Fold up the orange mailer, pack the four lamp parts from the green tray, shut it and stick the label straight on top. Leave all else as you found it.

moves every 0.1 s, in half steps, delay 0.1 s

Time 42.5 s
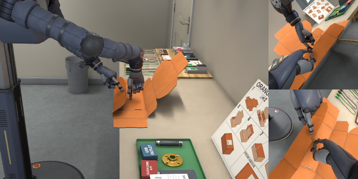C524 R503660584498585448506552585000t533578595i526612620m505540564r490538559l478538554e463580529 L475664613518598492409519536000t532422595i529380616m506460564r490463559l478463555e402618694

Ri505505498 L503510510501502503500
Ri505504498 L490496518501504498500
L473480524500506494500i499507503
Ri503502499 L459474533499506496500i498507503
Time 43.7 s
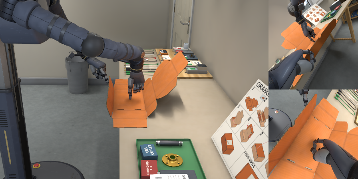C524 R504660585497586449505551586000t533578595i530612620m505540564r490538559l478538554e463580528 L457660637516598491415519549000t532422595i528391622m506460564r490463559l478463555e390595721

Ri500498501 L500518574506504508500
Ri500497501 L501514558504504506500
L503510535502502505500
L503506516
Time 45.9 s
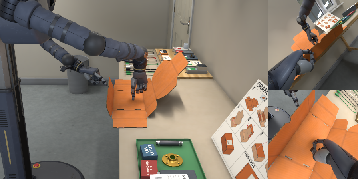C524 R507660584497584446505554584000t533578595i529608622m505540564r490538559l478538554e464580531 L456664622547587483418550529000t532422595i529390621m506460564r490463559l478463555e361612697

R499516496 L524498449498498489500e497528440
Ri500502499 L540490476499500502500e544522494
Ri500503499 L551482492504502514500
Ri500504498 L558484499509504524500
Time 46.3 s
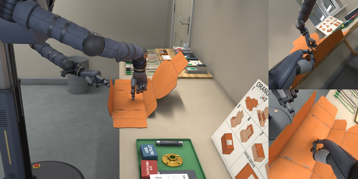C524 R507660584497585448505552585000t533578595i529607622m505540564r490538559l478538554e464580531 L462662613551584482420554527000t532422595i529391621m506460564r490463559l478463555e361620683

Ri500505498 L560492497511504529500
Ri499506498 L560504497512504532500
Ri499505498 L556516498512502534500
Ri499506498 L549528500512502534500i500498500
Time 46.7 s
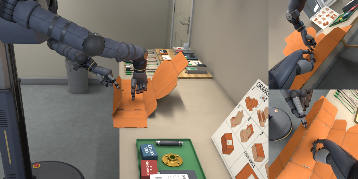C524 R507660584497585448505552585000t533578595i529607622m505540564r490538559l478538554e464580531 L474662612532594488412534533000t532422595i529391622m506460564r490463559l478463555e386621691

R500514494i500506498 L540534501512502532500i500498500
Ri501505498 L525536502510502527500
Ri503506498 L516538503508500520500
Ri503508498 L511538504507500515500
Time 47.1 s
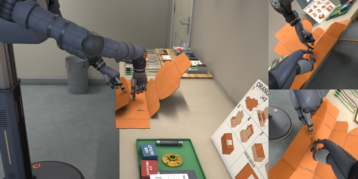C524 R507660584498585447506553585000t533578595i525607622m505540564r490538559l478538554e464581531 L479664612517598492409519536000t532422595i529383619m506460564r490463559l478463555e401621690

Ri504508498 L509530505i500507503
Ri504508497 L496512511503502503500i500509504
Ri505506497 L483494518498504493500i499510504
Ri505506497 L467478527497506490500i498511504
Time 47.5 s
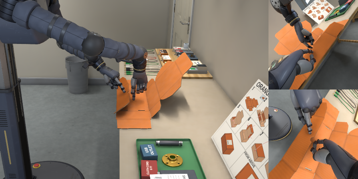C524 R508660584497586448505552585000t533578595i528610622m505540564r490538559l478538554e464580531 L478664614521597490411523539000t532422595i530387620m506460564r490463559l478463555e398619693

L454468535498508493500i498507502e468466557
Ri503506497 L447474543500508500500i498504501
L450484548501506504500
Ri503506497 L457496557504506508500i499499500
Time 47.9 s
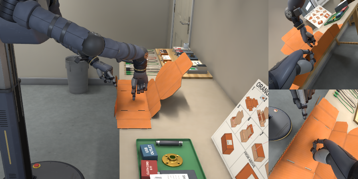C524 R508660584497585448506552585000t533578595i529610621m505540564r490538559l478538554e464580531 L467658622522597488414525544000t532422595i528395623m506460564r490463559l478463555e391611706

L465506564506508508500i500496499
L476514570505508510500i501496499
Ri502506498 L484520573505508510500
L493522576505508510500
